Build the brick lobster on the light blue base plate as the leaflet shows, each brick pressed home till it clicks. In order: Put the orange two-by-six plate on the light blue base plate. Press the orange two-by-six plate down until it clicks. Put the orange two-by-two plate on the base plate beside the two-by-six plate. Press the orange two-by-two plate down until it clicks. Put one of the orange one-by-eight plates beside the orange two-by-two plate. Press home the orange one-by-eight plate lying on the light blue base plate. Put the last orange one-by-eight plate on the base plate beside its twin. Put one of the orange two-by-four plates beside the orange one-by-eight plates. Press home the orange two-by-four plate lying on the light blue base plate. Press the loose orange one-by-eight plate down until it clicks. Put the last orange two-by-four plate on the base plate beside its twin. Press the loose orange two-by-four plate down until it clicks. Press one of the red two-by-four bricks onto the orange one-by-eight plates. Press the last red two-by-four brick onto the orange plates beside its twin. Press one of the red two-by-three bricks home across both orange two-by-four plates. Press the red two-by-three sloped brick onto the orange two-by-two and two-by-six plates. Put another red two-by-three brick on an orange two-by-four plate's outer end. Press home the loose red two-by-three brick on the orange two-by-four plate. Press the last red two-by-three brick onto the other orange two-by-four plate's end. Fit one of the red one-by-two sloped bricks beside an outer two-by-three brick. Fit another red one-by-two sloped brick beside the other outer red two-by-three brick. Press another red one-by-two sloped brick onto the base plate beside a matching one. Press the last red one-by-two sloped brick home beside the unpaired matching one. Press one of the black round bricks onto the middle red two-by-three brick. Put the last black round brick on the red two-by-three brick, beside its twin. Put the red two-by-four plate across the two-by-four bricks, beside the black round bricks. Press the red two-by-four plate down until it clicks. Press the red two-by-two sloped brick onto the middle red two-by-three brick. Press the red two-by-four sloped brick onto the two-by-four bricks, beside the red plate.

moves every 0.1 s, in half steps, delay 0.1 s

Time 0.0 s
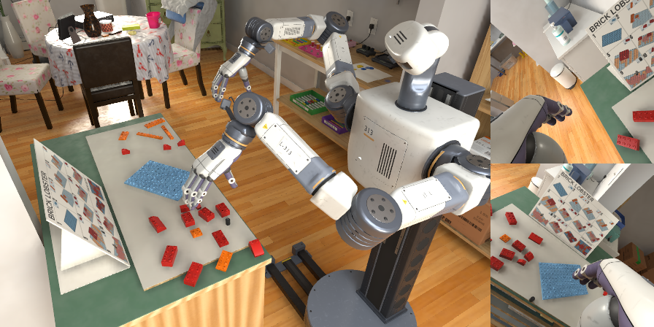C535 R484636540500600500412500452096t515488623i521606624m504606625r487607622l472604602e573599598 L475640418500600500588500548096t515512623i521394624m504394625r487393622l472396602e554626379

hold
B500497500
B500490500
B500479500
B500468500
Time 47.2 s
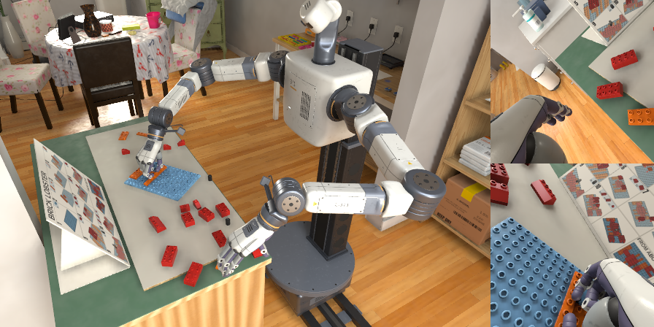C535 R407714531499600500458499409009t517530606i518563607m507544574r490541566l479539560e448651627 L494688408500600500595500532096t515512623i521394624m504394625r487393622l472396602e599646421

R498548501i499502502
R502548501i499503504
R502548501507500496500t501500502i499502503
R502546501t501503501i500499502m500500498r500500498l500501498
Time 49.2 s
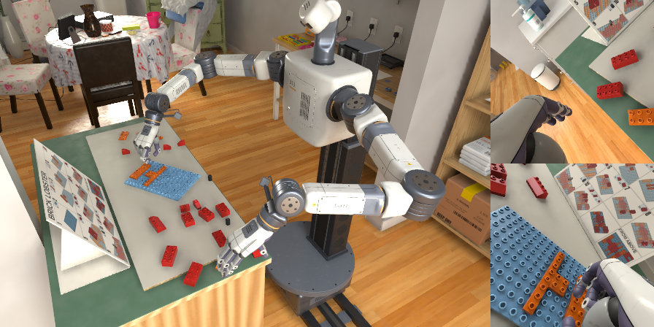C535 R402706549499600500461500408015t517526607i517568607m506544574r490540566l479539559e453647640 L493688407500600500595500532096t515512623i521394624m504394625r487393622l472396602e599646421

R462496620500496500500e534488557
R464500620500494500500e529490546
R464504620
R463506616500496500500
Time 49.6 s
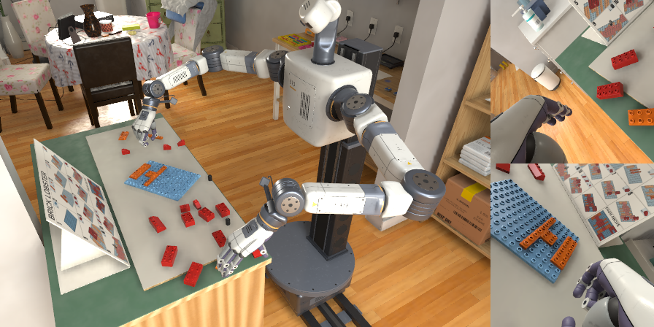C535 R394705575500600500464500407015t517526607i517568607m506544574r490540566l479539559e460645653 L493688407500600500595500532096t515512623i521394624m504394625r487393622l472396602e599646421

R466508611502496499500
R470512597502496499500
R477514577
R485518552500498500500
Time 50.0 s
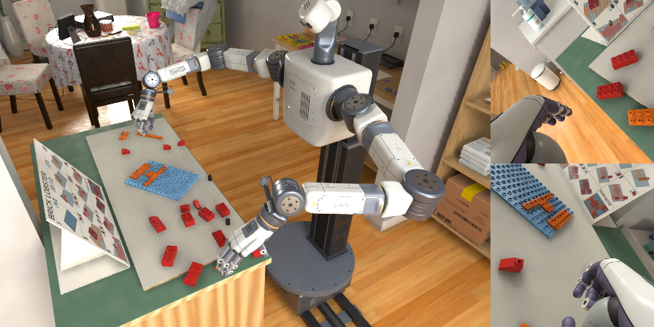C535 R387707598500600500467500406015t517526607i517568607m506544574r490540566l479539559e464645658 L493688407500600500595500532096t515512623i521394624m504394625r487393622l472396602e599646421

R489518530
R495512514
hold
hold
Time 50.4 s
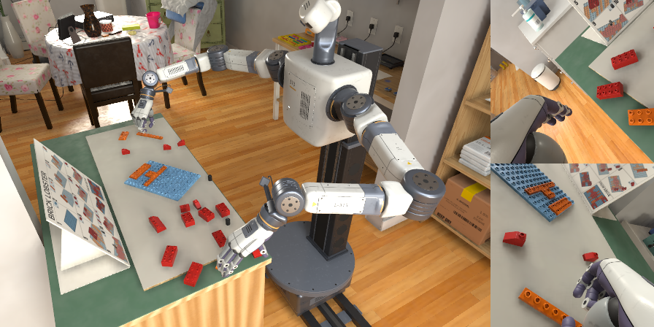C535 R385710606500600500467500405015t517526607i517568607m506544574r490540566l479539559e464647658 L493688407500600500595500532096t515512623i521394624m504394625r487393622l472396602e599646421

R501512502
R499524502
R499534502
R499538502
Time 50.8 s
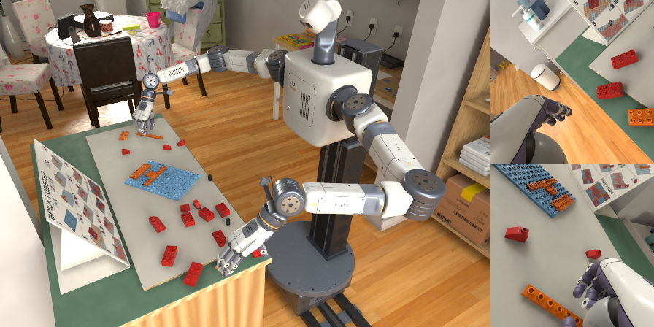C535 R385713606500600500467500405015t517526607i517568607m506544574r490540566l479539559e464647657 L493688407500600500595500532096t515512623i521394624m504394625r487393622l472396602e599646421

R498534501
R498522501
R500512500
hold
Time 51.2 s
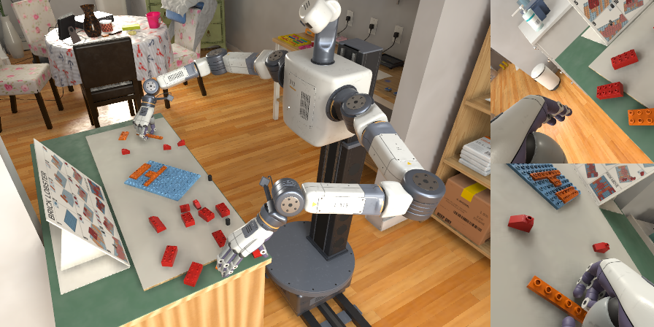C535 R385719607500600500467500405015t517526606i517568607m506544574r490540566l479539559e464650656 L493688407500600500595500532096t515512623i521394624m504394625r487393622l472396602e599646421

Ri500500501
hold
Rt500505500i500496501
hold
Ri500495500
Rt500502500i500495500
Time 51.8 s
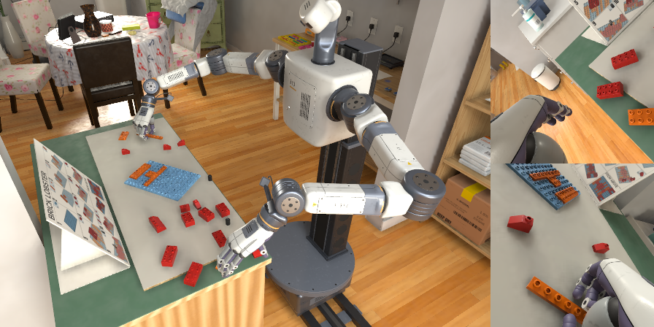C535 R385719606500600500467500405010t517530606i517566608m506544574r490540566l479539559e464650656 L493688407500600500595500532096t515512623i521394624m504394625r487393622l472396602e599646421

Ri500495500
Rt500502500i500495500
Rt500503500i500495500
Rt500503500i500495500
Rt500499500i500499500
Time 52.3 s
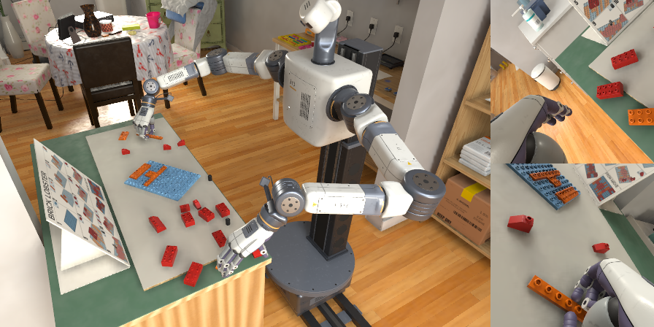C535 R385719606500600500467500406004t517533607i518560608m506544574r490540566l479539559e464650656 L493688407500600500595500532096t515512623i521394624m504394625r487393622l472396602e599646421

Rt501501498i501498498m500500499r500500499l500500499
Rt501504497i501495497m500500497r500500497l500500497
Rt501505497l501500497
R501500502t501505498i501494498m500500497r500500497
R501486502t500505498m500500497r500500497l501501498e503486505
